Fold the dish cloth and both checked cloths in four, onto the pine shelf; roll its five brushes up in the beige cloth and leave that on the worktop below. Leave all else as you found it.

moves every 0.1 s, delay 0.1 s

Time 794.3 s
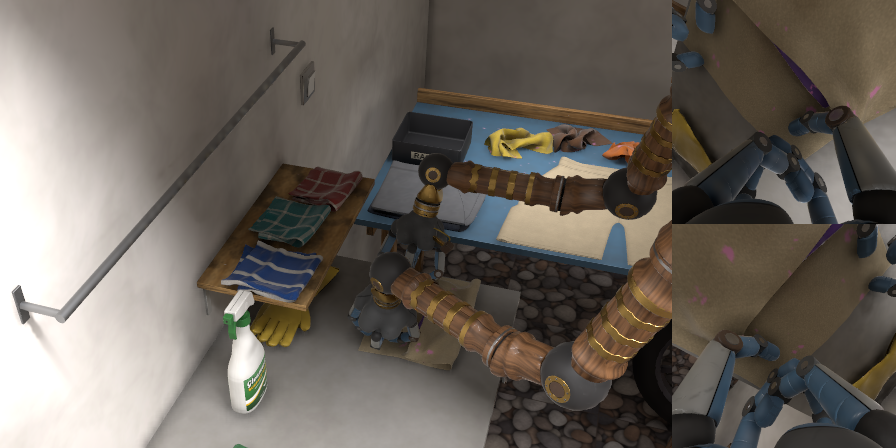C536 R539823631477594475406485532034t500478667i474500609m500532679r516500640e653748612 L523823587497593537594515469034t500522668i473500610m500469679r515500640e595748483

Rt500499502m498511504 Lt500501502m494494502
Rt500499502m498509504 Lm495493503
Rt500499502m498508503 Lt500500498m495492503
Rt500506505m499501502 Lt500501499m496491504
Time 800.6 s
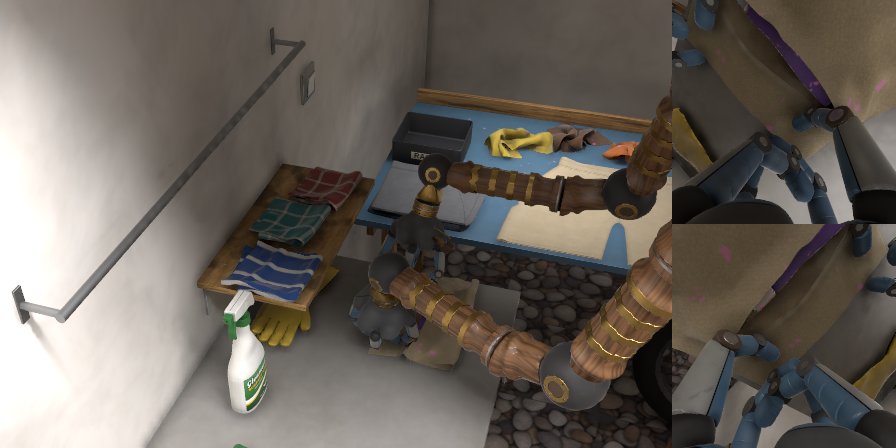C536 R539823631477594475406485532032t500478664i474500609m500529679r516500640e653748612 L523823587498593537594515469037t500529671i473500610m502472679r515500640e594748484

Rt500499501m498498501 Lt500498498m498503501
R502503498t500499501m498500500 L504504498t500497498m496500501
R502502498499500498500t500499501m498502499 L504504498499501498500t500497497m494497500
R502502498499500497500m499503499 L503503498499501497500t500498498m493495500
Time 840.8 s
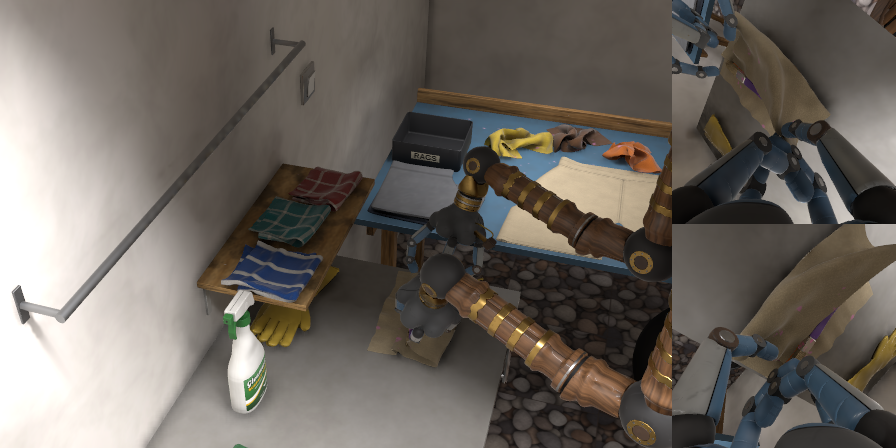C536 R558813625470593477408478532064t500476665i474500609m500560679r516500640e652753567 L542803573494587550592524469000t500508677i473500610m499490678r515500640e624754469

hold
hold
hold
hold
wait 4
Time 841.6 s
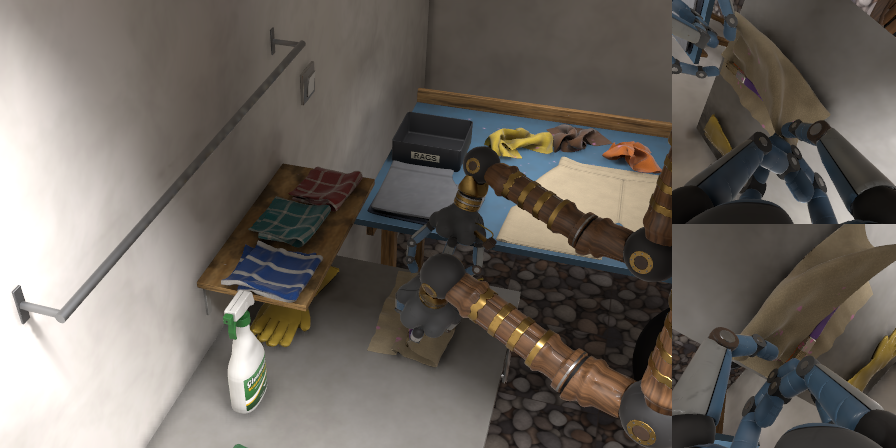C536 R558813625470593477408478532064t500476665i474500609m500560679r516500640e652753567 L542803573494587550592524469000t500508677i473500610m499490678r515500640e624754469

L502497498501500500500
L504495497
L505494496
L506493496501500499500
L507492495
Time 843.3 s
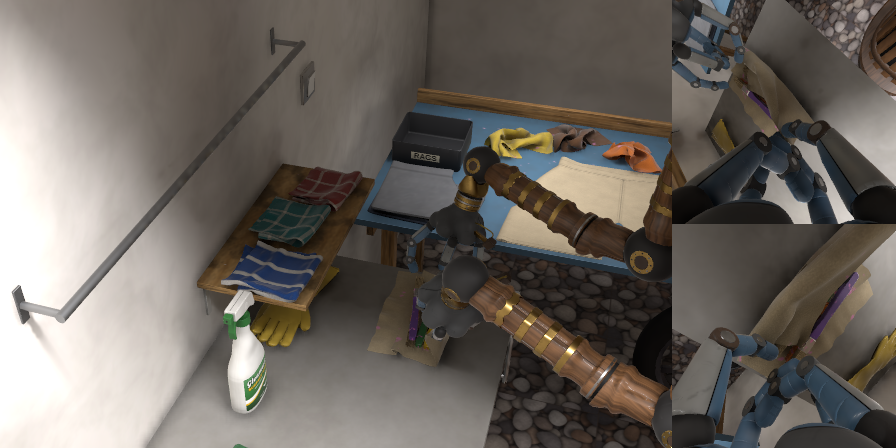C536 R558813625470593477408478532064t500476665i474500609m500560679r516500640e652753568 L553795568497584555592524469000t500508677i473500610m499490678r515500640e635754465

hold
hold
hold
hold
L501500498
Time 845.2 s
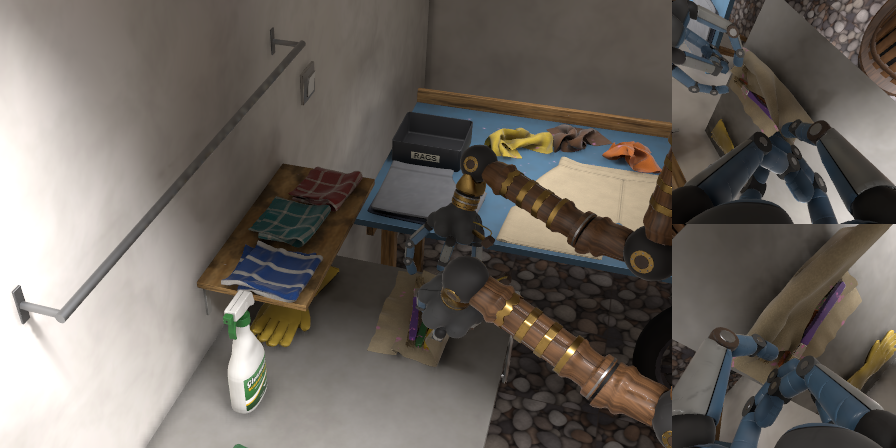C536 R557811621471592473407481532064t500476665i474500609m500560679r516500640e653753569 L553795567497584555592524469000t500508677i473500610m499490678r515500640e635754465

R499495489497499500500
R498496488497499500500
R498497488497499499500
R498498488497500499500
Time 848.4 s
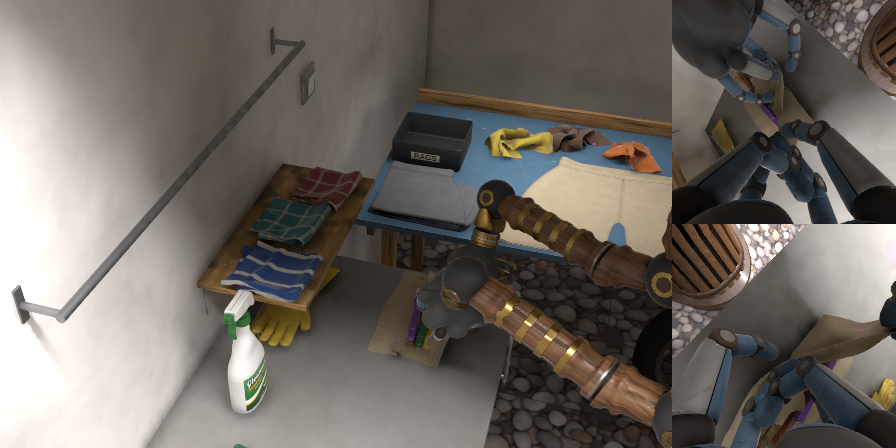C536 R567817590476588458406489532064t500476665i474500609m500560679r516500640e654748542 L553795567497584555592524469000t500508677i473500610m499490678r515500640e635754465

hold
hold
hold
R501500500
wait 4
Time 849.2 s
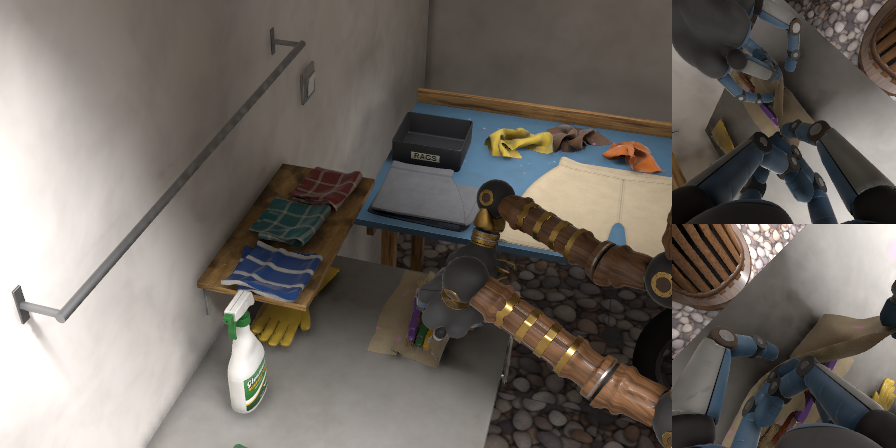C536 R567817590476588458406490532064t500476665i474500609m500560679r516500640e654748542 L553795567497584555592524469000t500508677i473500610m499490678r515500640e635754465

hold
hold
hold
hold
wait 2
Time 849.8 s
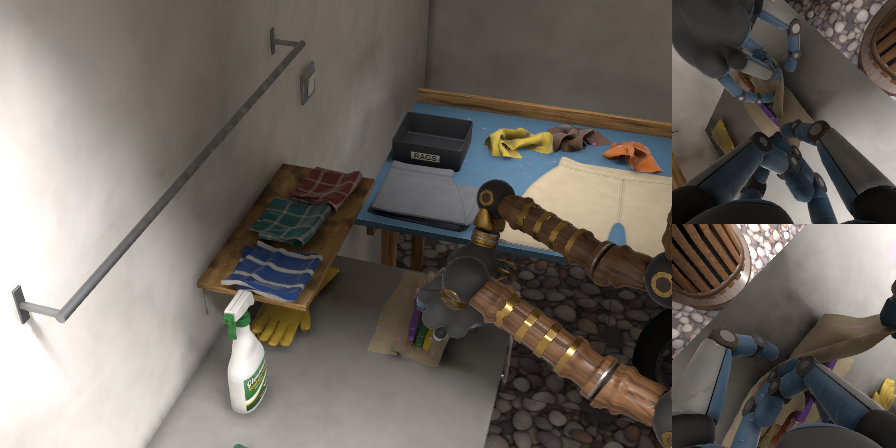C536 R567817590476588458406490532064t500476665i474500609m500560679r516500640e654748542 L553795567497584555592524469000t500508677i473500610m499490678r515500640e635754465

hold
hold
hold
hold
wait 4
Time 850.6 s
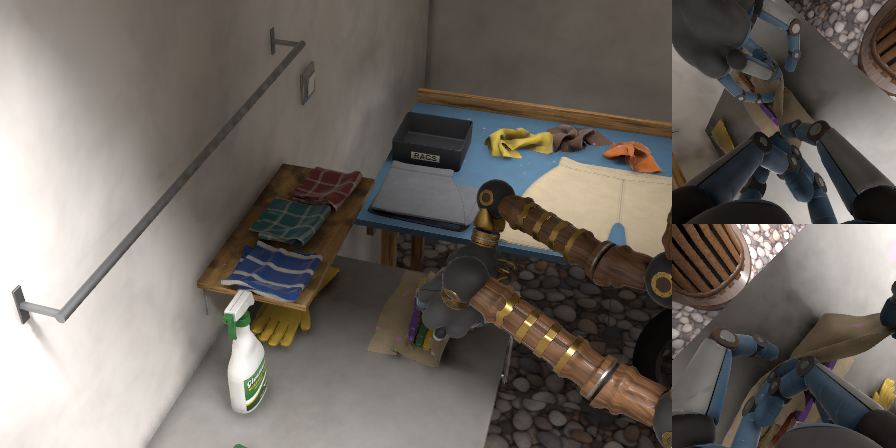C536 R567817590476588458406490532064t500476665i474500609m500560679r516500640e654748542 L553795567497584555592524469000t500508677i473500610m499490678r515500640e635754465

hold
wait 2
R500499500
R500497500
R500495501 L501499500500500501500
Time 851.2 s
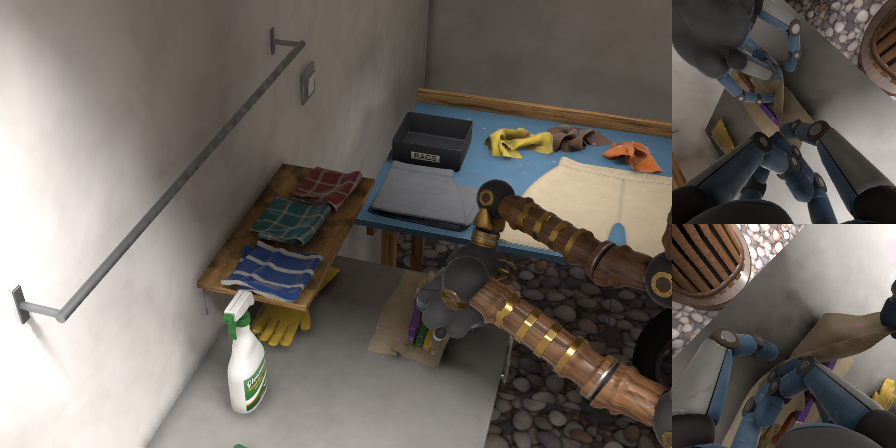C536 R567817590476588458406490532064t500476665i474500609m500560679r516500640e654748542 L553795567497584555592524469000t500508677i473500610m499490678r515500640e635754465

R500493502 L502499500
R499492502e497500501
R499492502 L502500500
R499492503 L502500500
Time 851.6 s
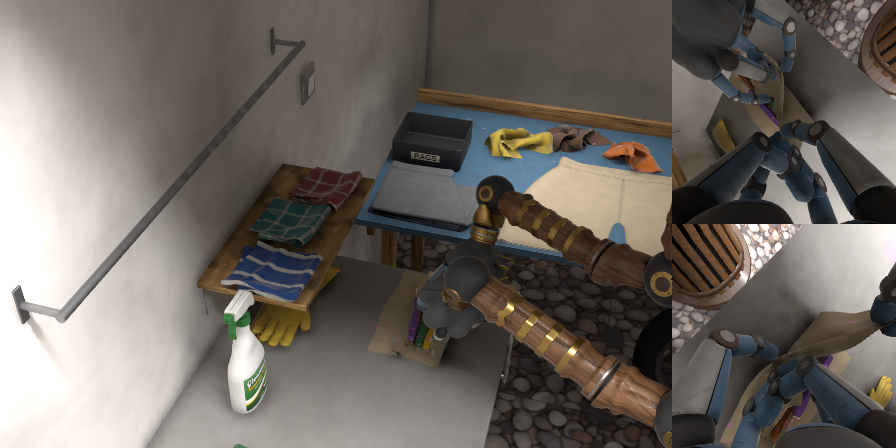C536 R566814590476588458406489532064t500476665i474500609m500560679r516500640e653748542 L553795567496584555592524469000t500508677i473500610m499490678r515500640e636754464

R499491504 L503499500499501500500
R500491504 L504499500499501501500
R500491504501500500500 L504499499
R500490505 L505500498501500502500
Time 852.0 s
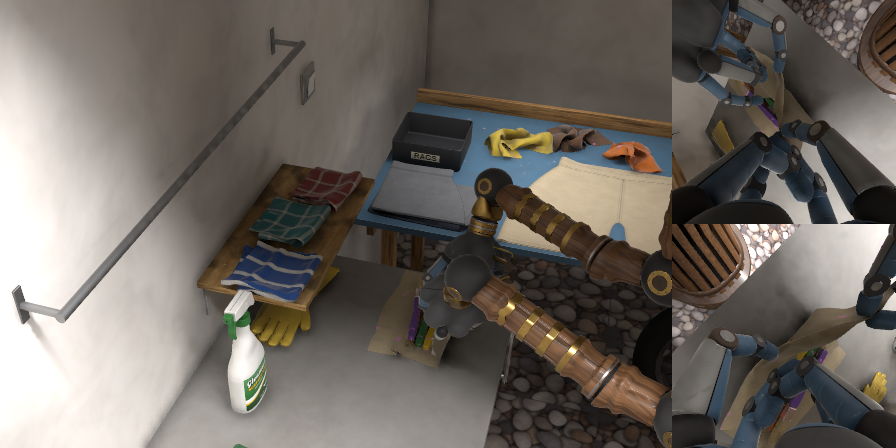C536 R566811592476588458406489532064t500476665i474500609m500560679r516500640e653748544 L554795568496584554592524468000t500508677i473500610m499490678r515500640e636754464

R500490507502501499500 L506500497501500503500
R500490509503501499500 L509501497501500503500
R500490510503500499500 L512502496501500504500
R500490511503500499500 L514502496502500504500
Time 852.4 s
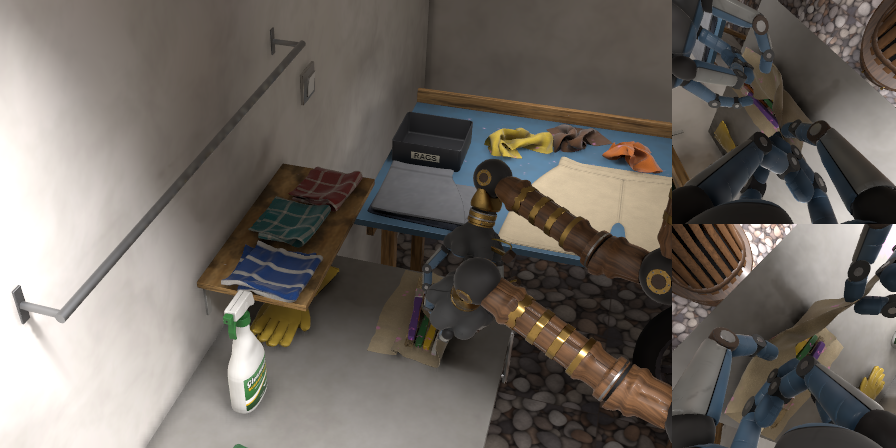C536 R565807595477589462406490532064t500476665i474500609m500560679r516500640e653749547 L556795567493583555591528468000t500508677i473500610m499490678r515500640e640753463

R501491511503501499500 L515502495502500504500
R502492511503501500500e498501506 L515503494501500504500
R502494510503500500500e498501505 L514504495501500505500
R502495508503500499500e499501505 L513504496502499505500
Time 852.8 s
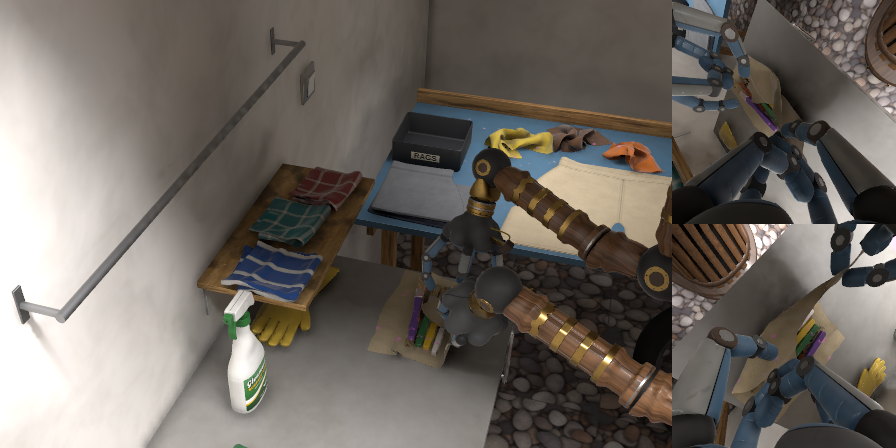C536 R565803600478591465406490533064t500476665i474500609m500560679r516500640e653750550 L561796565489582556589533469000t500508677i473500610m499490678r515500640e650752459

R502496506 L513504496502499504500
R503497505 L513504496501500504500
R504498504 L512505496501500504500
R503498504 L511505497502500504500
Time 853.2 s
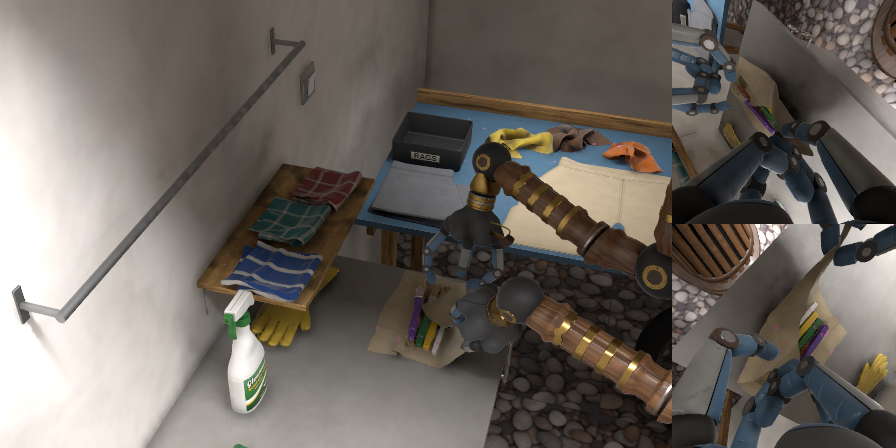C536 R566801604479592468406490532064t500476665i474500609m500560679r516500640e653750552 L567798563483579558586540470000t500508677i473500610m499490678r515500640e658749454

R503498504 L511505497502500504500
R504499503 L511506497501500504500
R504499503 L510507498501500503500
R503499502 L509506498501500503500
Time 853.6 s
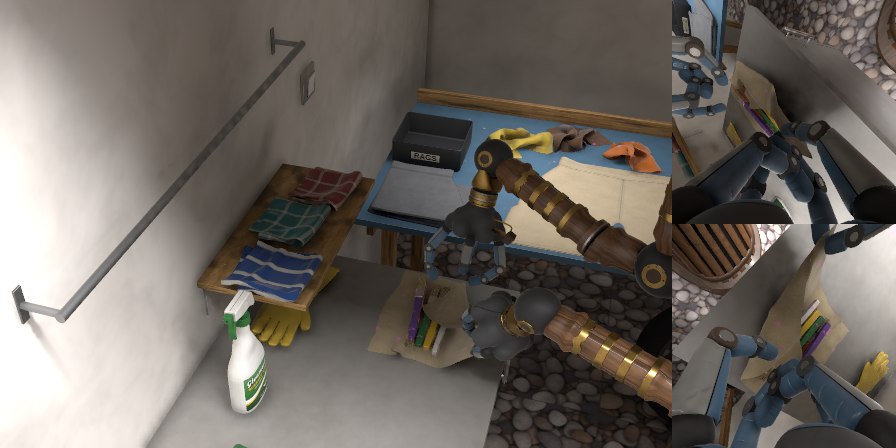C536 R567801606479592468406489532064t500476665i474500609m500560679r516500640e653751553 L572801562478577560584546471000t500508677i473500610m499490678r515500640e665746451

R503499501 L509506498501500503500
R504499501 L509506498501500503500
R504499500 L508505498501500503500
R504499500 L507505498501500503500
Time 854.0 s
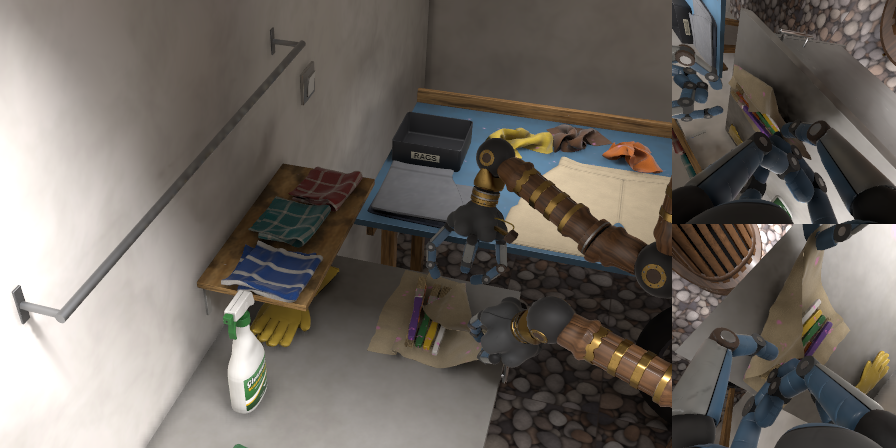C536 R569801607479592468406489532064t500476665i474500609m500560679r516500640e653751553 L575804561475575561582550471000t500508677i473500610m499490678r515500640e669744448

R503499500 L506504499501500502500
R503499499 L505503499
R502499499 L503502499501500501500
hold
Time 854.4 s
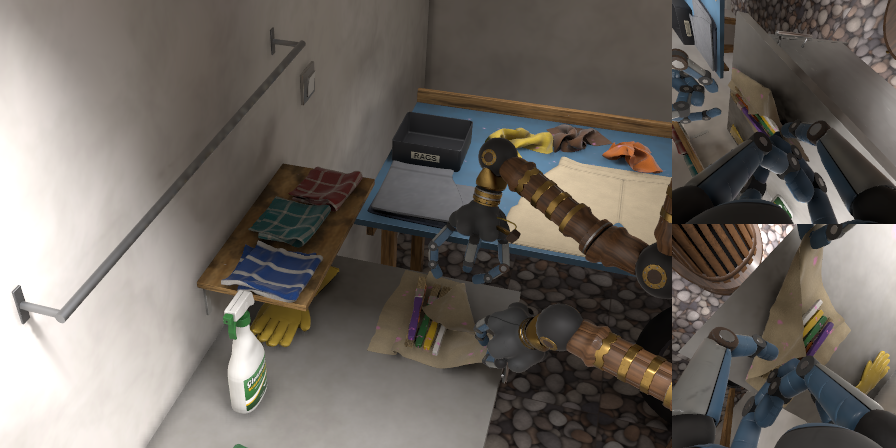C536 R570800607479592468406489532064t500476665i474500609m500560679r516500640e653751552 L577806561473574562580553472000t500508677i473500610m499490678r515500640e672743447

hold
L501499500
hold
hold
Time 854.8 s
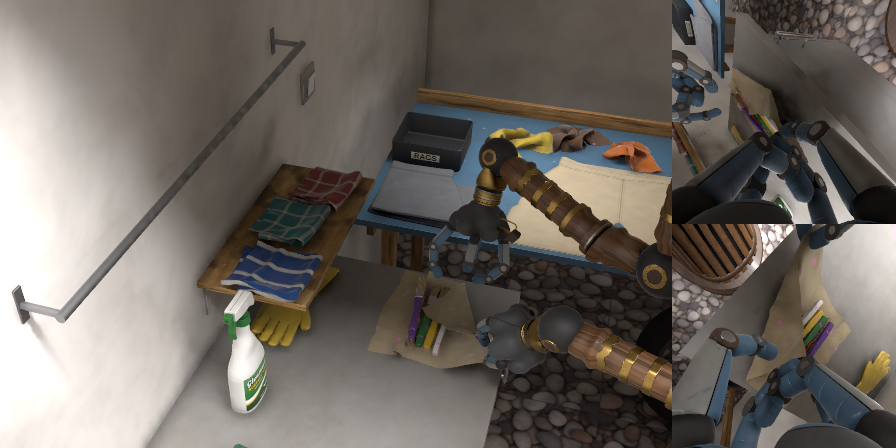C536 R570800607479592468406489532064t500476665i474500609m500560679r516500640e653751552 L578806561473573562580553472000t500508677i473500610m499490678r515500640e672743446

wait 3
Rt500494501
Rt500482507
Rt500481508
Rt500484505
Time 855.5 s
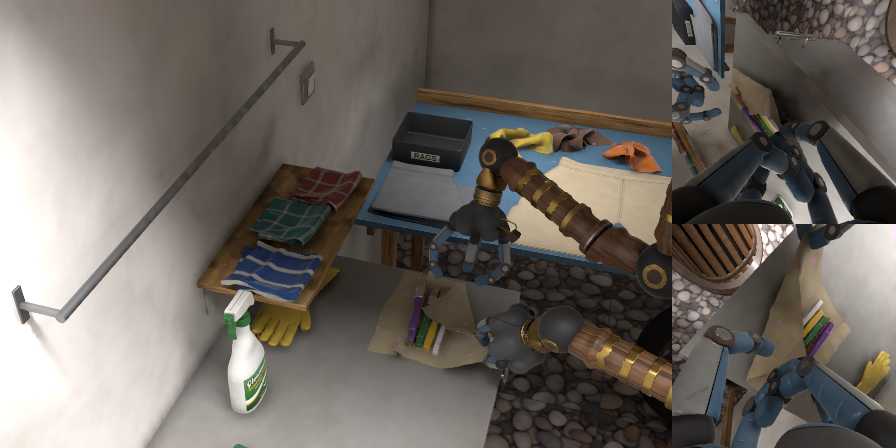C536 R570800607479592468406489532075t500465669i474500609m500560679r516500640e653751552 L578806561473573562580553472000t500508677i473500610m499490678r515500640e672743446

Rt500487501
Rt500488500
Rt500486501
Rt500487501
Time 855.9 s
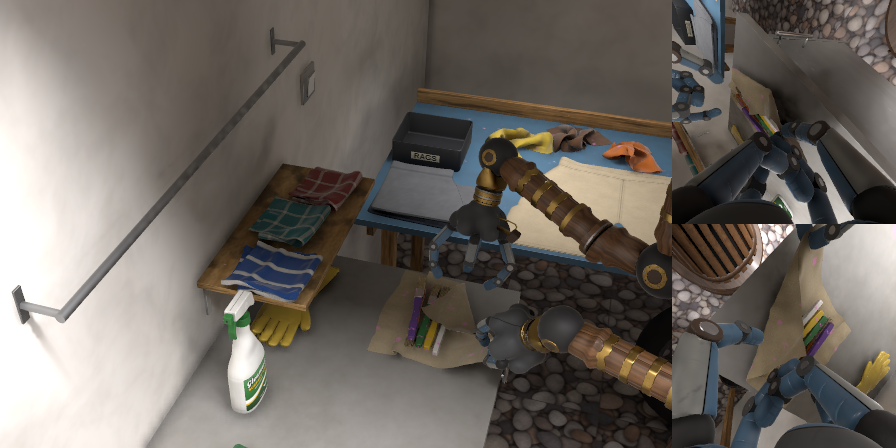C536 R570800607479592468406489532092t500448672i474500609m500560679r516500640e653751552 L578806561473573562580553472000t500508677i473500610m499490678r515500640e672743446

Rt500491501
Rt500494501
Rt500497502
Rt500497502
Rt500497502
Rt500496502e503501504
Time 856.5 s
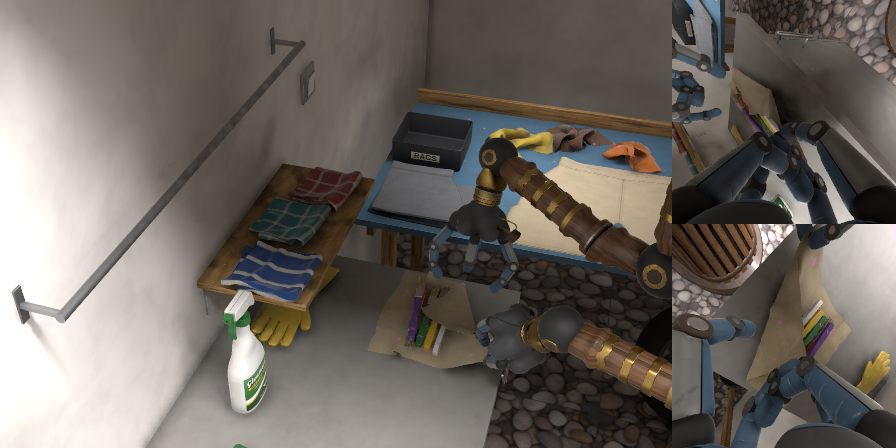C536 R570800607479592468406489532105t500435675i474500609m500560679r516500640e653751552 L578806561473573562580553472000t500508677i473500610m499490678r515500640e672743446

Rt500496502e508503508
Rt500495502e510503510
Rt500494502e509503510
Re508503510
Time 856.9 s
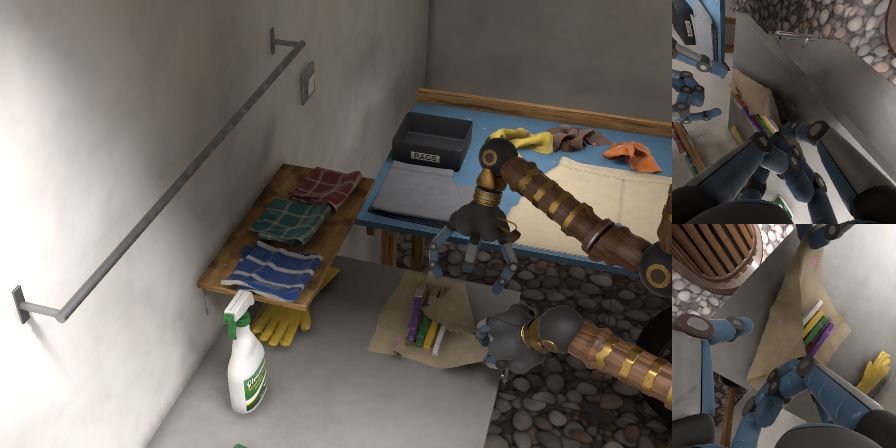C536 R570800607479592468406489532110t500430677i474500609m500560679r516500640e656751555 L577806561473573562580553472000t500508677i473500610m499490678r515500640e672743446

Re508503510
Re507502509
Re507501508
Re507501508
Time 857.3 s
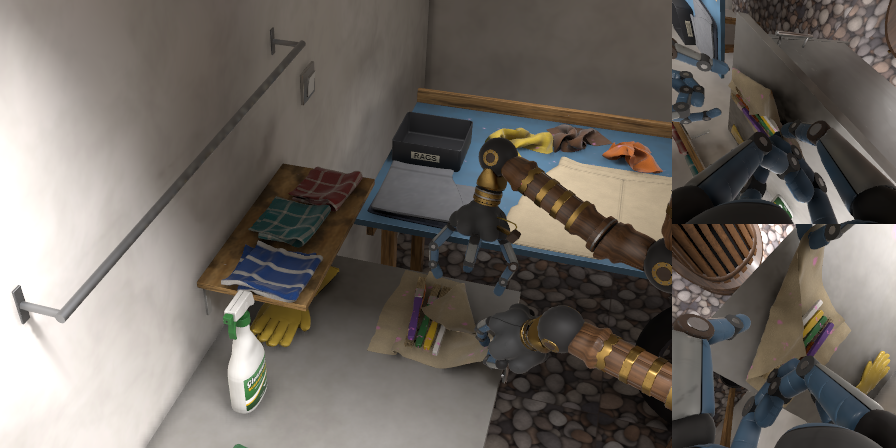C536 R570800607479592468406489532115t500425679i474500609m500560679r516500640e659753559 L578806561473573562580553472000t500508677i473500610m499490678r515500640e672743446

Re506502508
Re506502508
hold
Re505501507
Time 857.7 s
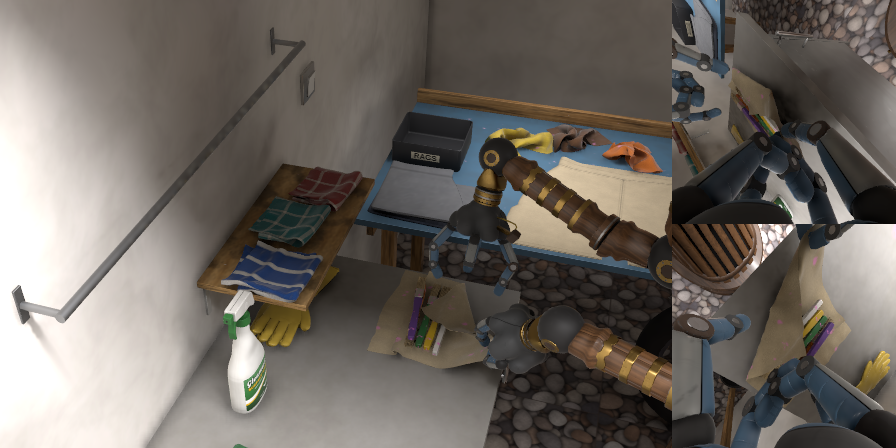C536 R570800607479592468406489532115t500425679i474500609m500560679r516500640e662753562 L578806561473573562580553472000t500508677i473500610m499490678r515500640e672743446

hold
Re505501507
R501500499501499500500
R501499498502497500500
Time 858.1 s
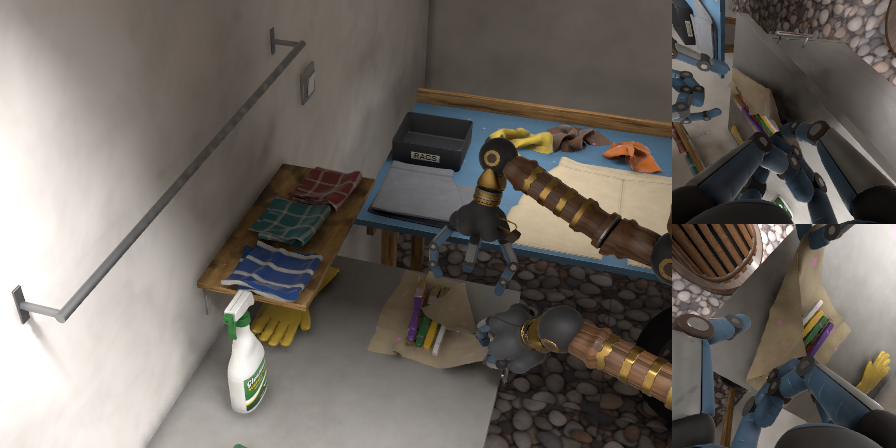C536 R570800607479592468406489532115t500425679i474500609m500560679r516500640e664754565 L578806561473573562580553472000t500508677i473500610m499490678r515500640e672743446

R501499498502496500500
R500499498502496500500
R500500497502496500500
R500500497503496500500
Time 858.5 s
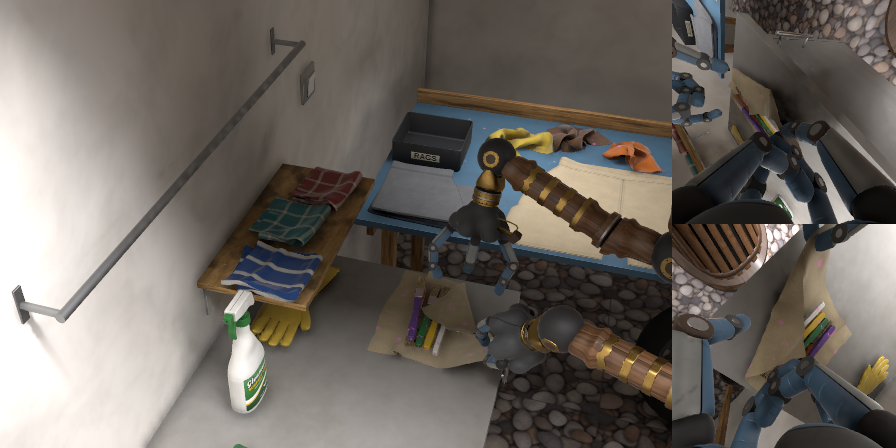C536 R570800606480593470404489527115t500425679i474500609m500560679r516500640e665754565 L578806561473573562580553472000t500508677i473500610m499490678r515500640e672743446

R500499497503495500500
R500499497503495500500
R500499497503494500500
R500500496503494500500
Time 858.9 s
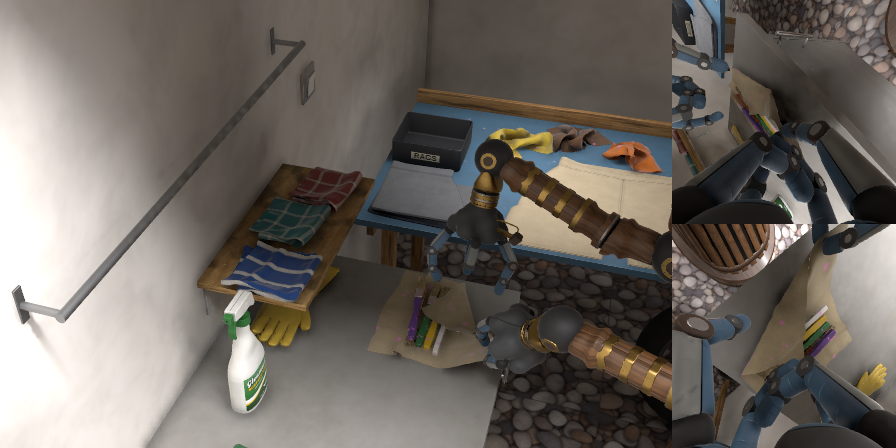C536 R569800606482594472403488520115t500425679i474500609m500560679r516500640e665754566 L578806561473573562580553472000t500508677i473500610m499490678r515500640e672743446

R500500496504494500500
R500500496504494500500
R500499496504493500500
R499500496504493500500
